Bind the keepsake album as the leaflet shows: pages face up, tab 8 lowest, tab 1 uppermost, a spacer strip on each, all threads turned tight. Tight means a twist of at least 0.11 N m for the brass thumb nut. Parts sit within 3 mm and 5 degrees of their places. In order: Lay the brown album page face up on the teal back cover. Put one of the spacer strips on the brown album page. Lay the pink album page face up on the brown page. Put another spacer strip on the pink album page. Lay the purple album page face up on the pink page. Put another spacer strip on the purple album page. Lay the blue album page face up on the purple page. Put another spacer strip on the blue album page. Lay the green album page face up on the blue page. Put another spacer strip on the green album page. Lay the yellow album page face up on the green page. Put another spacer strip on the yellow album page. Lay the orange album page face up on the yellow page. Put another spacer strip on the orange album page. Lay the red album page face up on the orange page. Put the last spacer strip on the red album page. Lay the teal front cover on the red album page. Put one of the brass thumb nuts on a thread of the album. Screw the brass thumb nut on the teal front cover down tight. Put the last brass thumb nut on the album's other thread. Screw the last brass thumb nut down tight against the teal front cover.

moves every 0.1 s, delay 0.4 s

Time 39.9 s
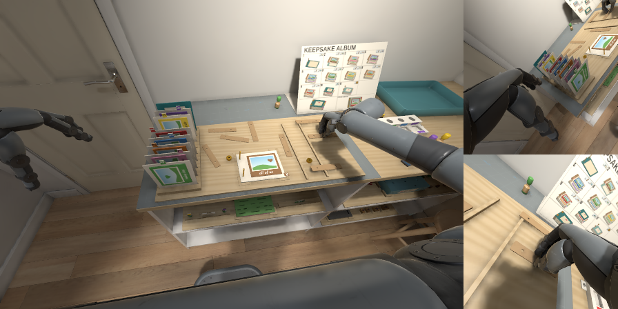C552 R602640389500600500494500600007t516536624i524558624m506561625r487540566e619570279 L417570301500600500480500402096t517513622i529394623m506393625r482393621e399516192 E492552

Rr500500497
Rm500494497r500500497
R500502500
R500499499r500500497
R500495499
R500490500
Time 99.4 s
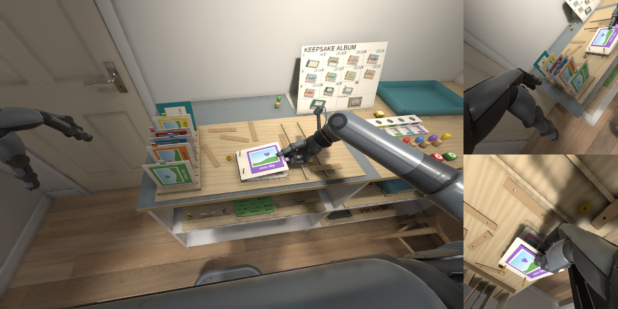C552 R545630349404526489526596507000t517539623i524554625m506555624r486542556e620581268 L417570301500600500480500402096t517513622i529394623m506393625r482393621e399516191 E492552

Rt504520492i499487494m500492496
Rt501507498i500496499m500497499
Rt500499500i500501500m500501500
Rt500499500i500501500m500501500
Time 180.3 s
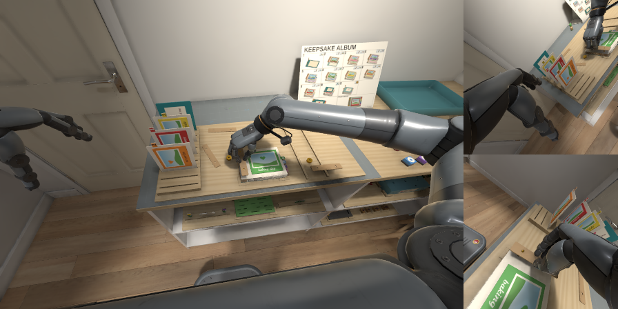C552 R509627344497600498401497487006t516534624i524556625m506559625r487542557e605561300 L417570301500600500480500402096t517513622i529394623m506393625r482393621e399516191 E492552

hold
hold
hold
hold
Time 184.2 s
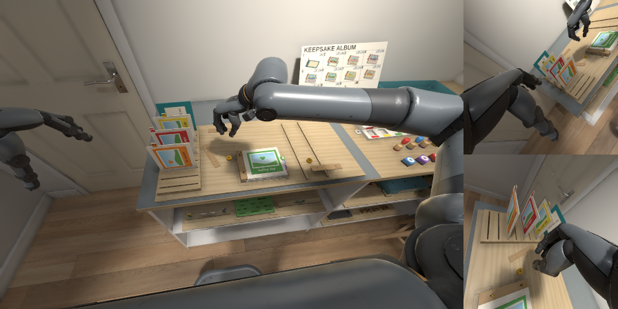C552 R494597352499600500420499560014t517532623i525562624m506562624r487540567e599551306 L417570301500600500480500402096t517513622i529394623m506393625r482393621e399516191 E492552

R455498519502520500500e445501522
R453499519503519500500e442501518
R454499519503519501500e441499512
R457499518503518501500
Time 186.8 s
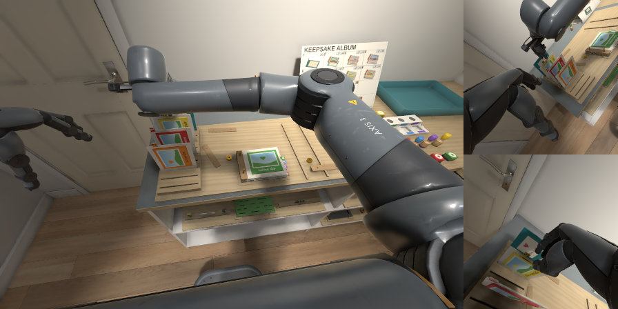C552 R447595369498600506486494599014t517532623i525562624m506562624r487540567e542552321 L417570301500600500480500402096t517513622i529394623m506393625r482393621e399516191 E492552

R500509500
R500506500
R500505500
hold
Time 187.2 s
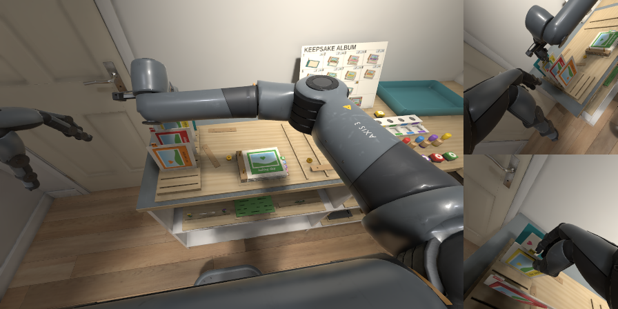C552 R446600369498600506486494599014t517532623i525562624m506562624r487540567e541555321 L417570301500600500480500402096t517513622i529394623m506393625r482393621e399516191 E492552

R500501500
hold
hold
hold
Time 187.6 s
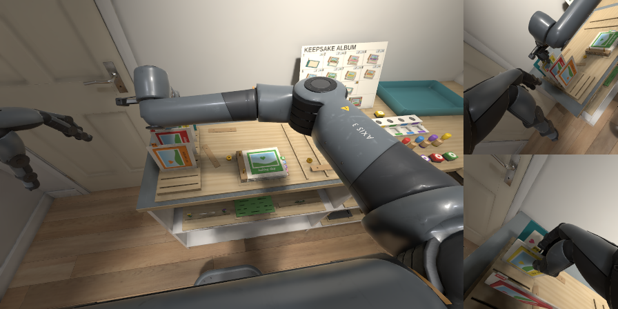C552 R446603369498600506486494599014t517532623i525562624m506562624r487540567e541555321 L417570301500600500480500402096t517513622i529394623m506393625r482393621e399516191 E492552

Rt500505500i500496500m500495500
hold
Ri500496500m500495500
Rt500504500i500496500m500495500
Rt500504500i500496500m500495500
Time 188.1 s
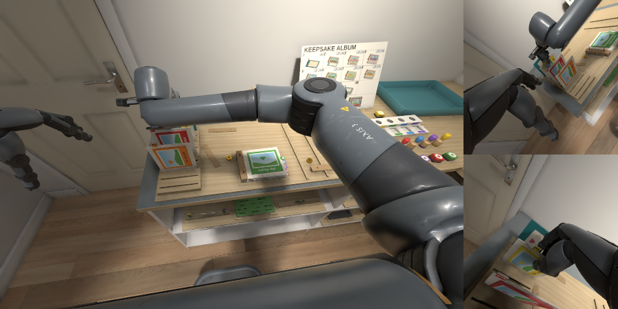C552 R446604369498600506486494599012t517532624i525561624m506561625r487540567e541556321 L417570301500600500480500402096t517513622i529394623m506393625r482393621e399516191 E492552

Rt500499500i500495500m500499500
Rt500499500i500495500
Rt501508498i500498499m500496498r500500499
Rt502520493i500494497m500491496r500500497
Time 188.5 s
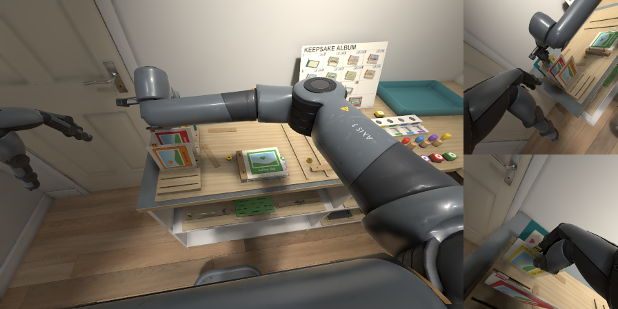C552 R446604369498600506486494599003t517537624i524557625m506556625r487540567e541556321 L417570301500600500480500402096t517513622i529394623m506393625r482393621e399516191 E492552

R501500500t503529487i499490494m500487493
Rt504529487i499487494m500486492r500500497
Rm500485492r500500497
R500497500t504526488r500500497
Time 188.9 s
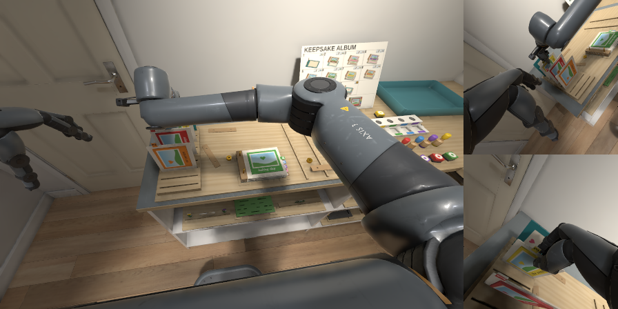C552 R446604369498600506486494599001t517537624i524554625m506555625r487540567e541556321 L417570301500600500480500402096t517513622i529394623m506393625r482393621e399516191 E492552

R500493499r500500497
R500488499r500500497
R500483499
R500481498r500501497
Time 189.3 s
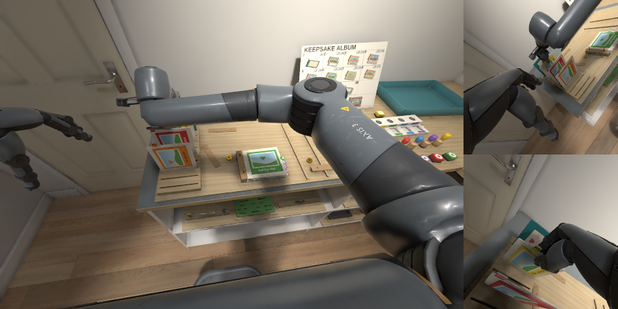C552 R446603369498600506486494599000t516539623i524555624m506555625r487541562e541555321 L417570301500600500480500402096t517513622i529394623m506393625r482393621e399516191 E492552

R501484498
R501491499
R500496500r500501499
hold
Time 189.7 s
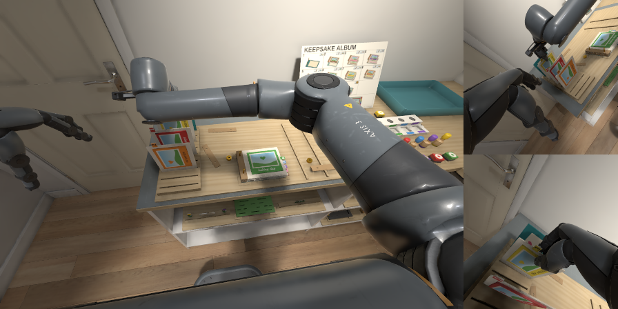C552 R446598369498600506486493599000t516539623i524555624m506554624r487541559e541554321 L417570301500600500480500402096t517513622i529394623m506393625r482393621e399516191 E492552

hold
R508499501
R518497503
R532494505e530495504
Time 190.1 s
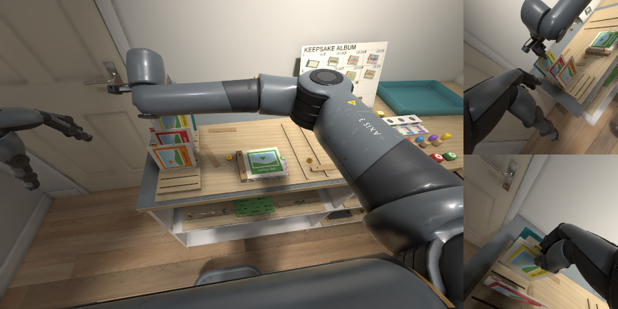C552 R447594369498600506486494599000t517539623i524555624m506554624r487542557e542552321 L417570301500600500480500402096t517513622i529394623m506393625r482393621e399516191 E492552

R544493507
R552492507
R553491507499501500500
R550490507498502501500
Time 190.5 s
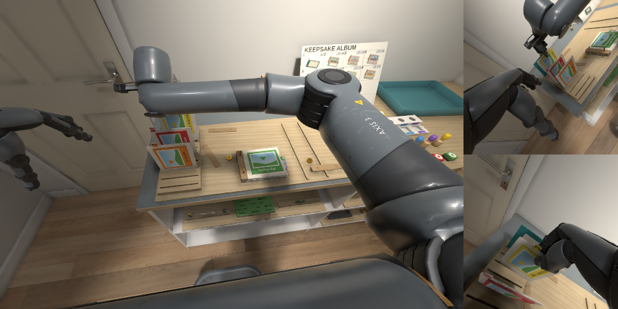C552 R452593370498600507486493599000t517539623i524555624m506554624r486542557e545552322 L417570301500600500480500402096t517513622i529394623m506393625r482393621e399516191 E492552

R545490507496504502500e539495492
R537490506493507504500e529493492
R530490504491510506500
R526491503489511508500
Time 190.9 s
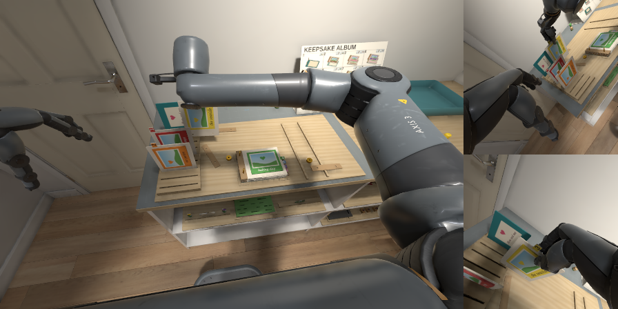C552 R473590373497600506487493599000t517539623i524555624m506554624r486542557e564551322 L417570301500600500480500402096t517513622i529394623m506393625r482393621e399516191 E492552

R525492503488512508500
R525495502488513508500
R525498501488513509500
R526501501488513509500
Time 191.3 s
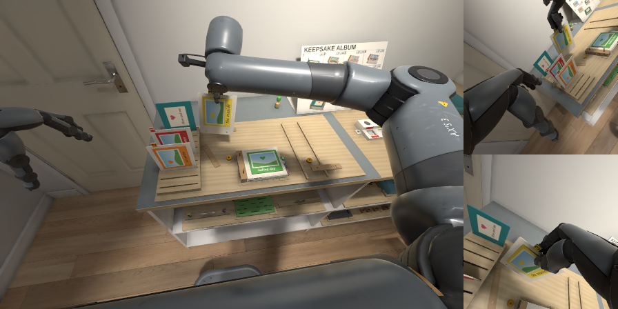C552 R488586375490599496498504600000t517539623i524555624m506554624r486542557e578549318 L417570301500600500480500402096t517513622i529394623m506393625r482393621e399516191 E492552

R527504500488513508500
R527505498489513508500
R527506497489513509500
R527508496488512509500e520501488
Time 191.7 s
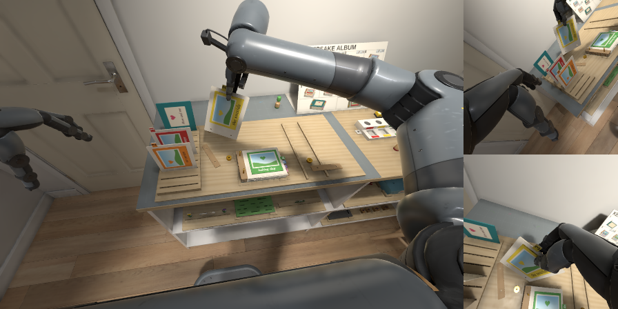C552 R499584376475595482516523596000t517539623i524555624m506554624r486542557e585550315 L417570301500600500480500402096t517513622i529394623m506393625r482393621e399516191 E492552

R527509495488512508500
R527510494488513508500
R526512493488513509500
R526513491489512509500
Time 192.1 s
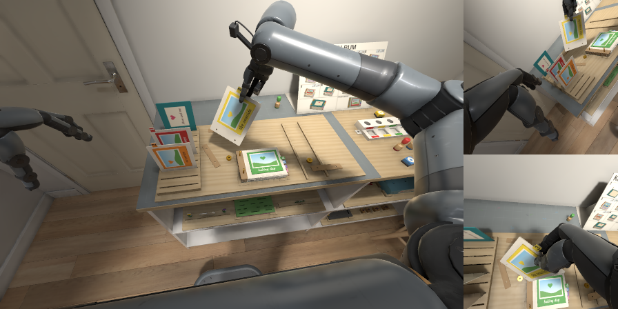C552 R510586375458587472529542586000t517539623i524555624m506554624r486542557e594552311 L417570301500600500480500402096t517513622i529394623m506393625r482393621e399516191 E492552

R526514490489512508500
R526515489488513508500
R526516488488513509500
R525517486488512509500
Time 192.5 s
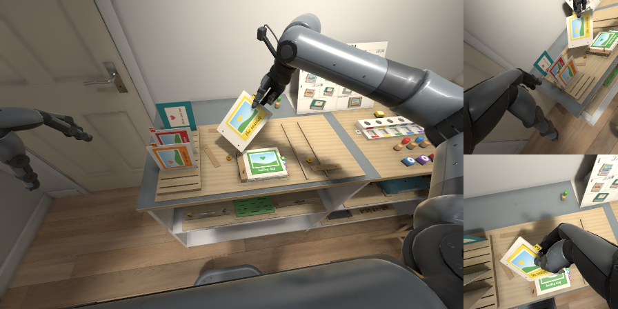C552 R521591372442574468538560570000t517539623i524555624m506554624r486542557e602553304 L417570301500600500480500402096t517513622i529394623m506393625r482393621e399516191 E492552

R524517484488512509500
R523519483488513508500
R523520483488513508500
R522522482489512509500
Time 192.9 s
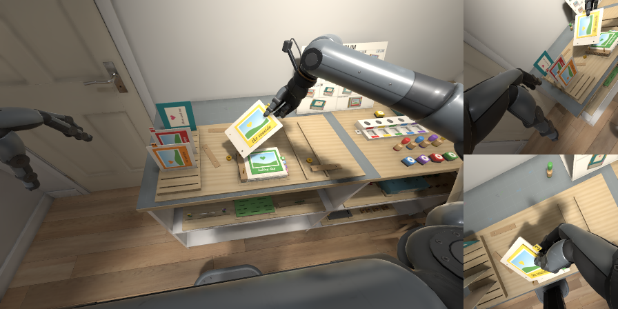C552 R532597367427560468540576551000t517539623i524555624m506554624r486542557e610554296 L417570301500600500480500402096t517513622i529394623m506393625r482393621e399516191 E492552

R521523481489512509500
R519523480489512508500
R517521481490511507500
R513517485492508506500
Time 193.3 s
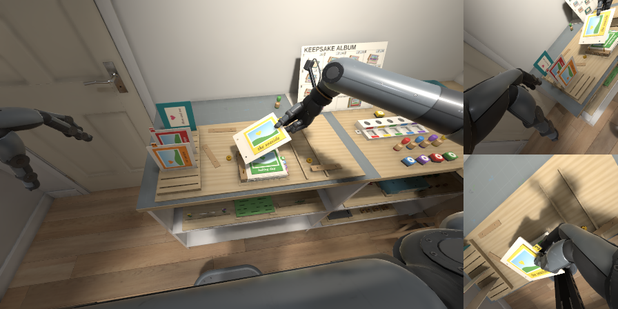C552 R541605360414545474537588528000t517539623i524555624m506554624r486542557e617553286 L417570301500600500480500402096t517513622i529394623m506393625r482393621e399516191 E492552

R509511491495505504500
R504505496497503502500
hold
hold
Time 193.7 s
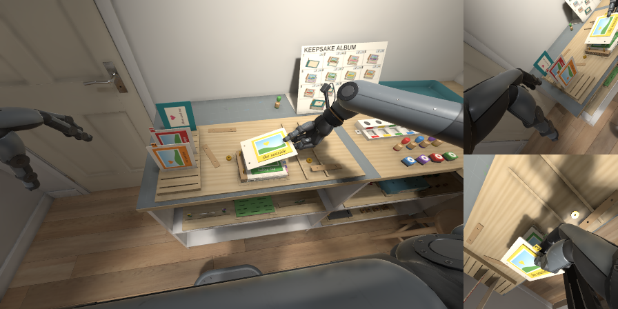C552 R549614352406531484530595508000t517539623i524555624m506554624r486542557e622551277 L417570301500600500480500402096t517513622i529394623m506393625r482393621e399516191 E492552

R500500500
hold
hold
hold
R496502499502499501500
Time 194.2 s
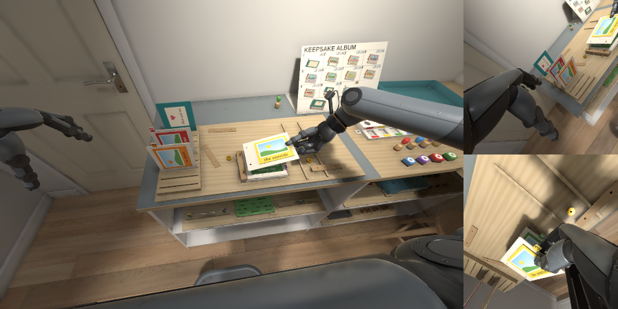C552 R550616351405527487527596504000t517539623i524555624m506554624r486542557e623550275 L417570301500600500480500402096t517513622i529394623m506393625r482393621e399516191 E492552

R491505498504498502500t504526488i499485493
R488506497505498502500
R488506498504499502500
R492506498
R496506499
R499505500
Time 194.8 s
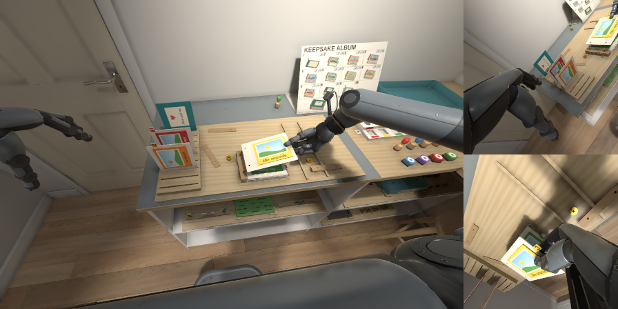C552 R548618350405526486525596508000t517539623i524555624m506554624r486542557e623551275 L417570301500600500480500402096t517513622i529394623m506393625r482393621e399516191 E492552

R500505500
R500505500
R500506500
R500506500
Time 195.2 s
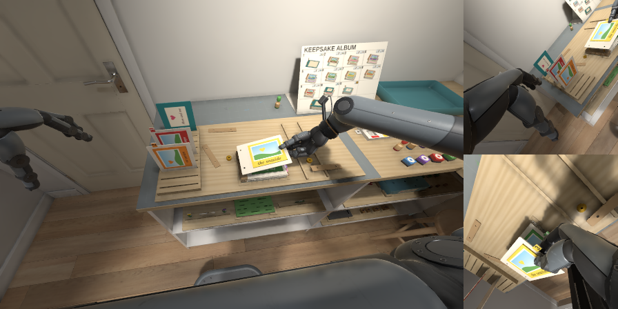C552 R545620350404525486524597511000t517539623i524555624m506554624r486542557e623553275 L417570301500600500480500402096t517513622i529394623m506393625r482393621e399516191 E492552

R500506500
R500504500
R500503499
hold
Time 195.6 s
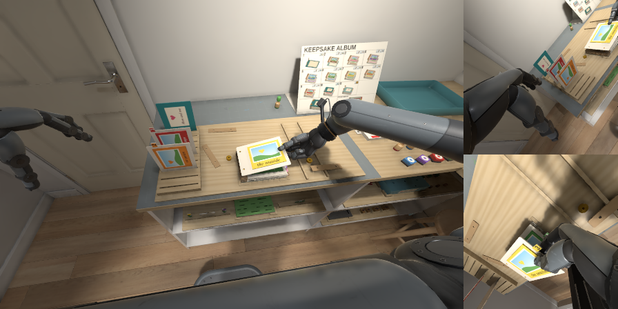C552 R545622350404525486524597511000t517539623i524555624m506554624r486542557e622554276 L417570301500600500480500402096t517513622i529394623m506393625r482393621e399516191 E492552

hold
hold
hold
hold
